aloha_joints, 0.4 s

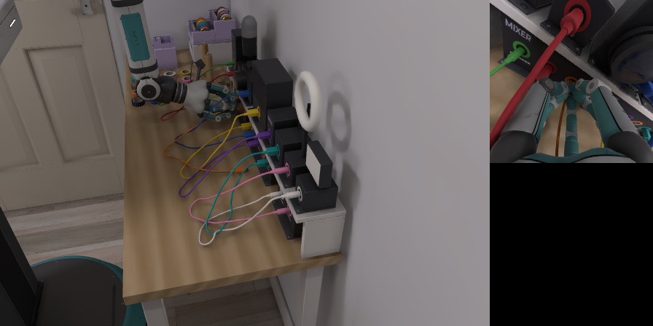R joints -27 77 99 28 -63 106, 663 191 68, 92 0 -40, -12 -95 -28, 8, tips 0 -12 145, 10 -3 144, 6 9 144, -7 11 144, -12 -6 144. Torso joints 820. Base. Camera 469 -896 682, 16 78 -60, 97 -22 -2
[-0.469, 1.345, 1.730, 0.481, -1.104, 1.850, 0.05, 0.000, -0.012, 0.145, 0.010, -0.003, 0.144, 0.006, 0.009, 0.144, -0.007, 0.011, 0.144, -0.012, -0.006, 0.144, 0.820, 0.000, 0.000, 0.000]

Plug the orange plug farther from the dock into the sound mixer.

[-0.477, 1.347, 1.739, 0.487, -1.137, 1.860, 0.15, 0.000, -0.021, 0.147, 0.020, -0.006, 0.147, 0.012, 0.017, 0.147, -0.012, 0.017, 0.147, -0.020, -0.006, 0.147, 0.820, 0.001, 0.000, -0.001]
